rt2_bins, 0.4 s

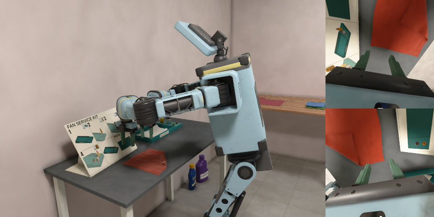R 479 32 100, 1 -1 -100, 97 -23 1, 53. L 505 228 128, 0 1 -100, -97 24 0, 55. Base. Camera -131 1405 635, 33 -91 -24, -94 -33 -4

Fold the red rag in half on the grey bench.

0 127 124 106 126 128 126 133 136 125 98 128 128 128 129 128 128 128
